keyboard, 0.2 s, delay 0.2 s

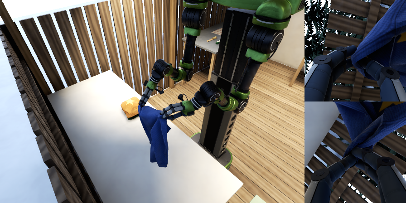R -98 713 797, -48 46 -75, 23 -76 -61, 0, tips 0 -5 145, 12 3 148, -12 6 147. L 23 621 600, -95 7 -31, 2 99 15, 0, tips 0 6 146, 12 -6 148, -12 -5 147. Base. Camera 1134, -4 66 75, 100 5 0

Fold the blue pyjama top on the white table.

R> d3 f6 s4 k4 e4 l4 L> a3 r6 w1 k1 q1
